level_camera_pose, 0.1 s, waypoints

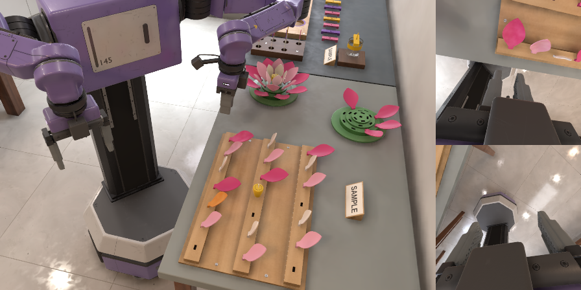R -275 606 589, 0 100 0, -86 0 -51, 94. L 31 700 862, -7 100 1, -24 0 -97, 23. Base. Camera 840, 1 70 71, 100 -1 0
R431652397500600500414500449094 L508675466493600501476500403023 B500500500

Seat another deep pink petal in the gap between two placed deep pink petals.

L508680466493600501476500403023
